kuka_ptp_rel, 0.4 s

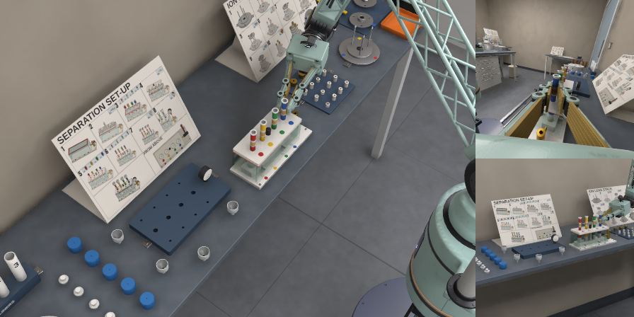R joints 27 62 95 47 95 17, 671 -53 151, -25 95 -19, 97 26 -1, 15. Torso joints 161. Camera 30 1064 1492, 37 -50 -78, -80 -60 1

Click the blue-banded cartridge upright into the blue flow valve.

PTP_REL {A1 0.00, A2 0.59, A3 -0.27, A4 -0.01, A5 -0.20, A6 -0.20}
GRIP(0.5)
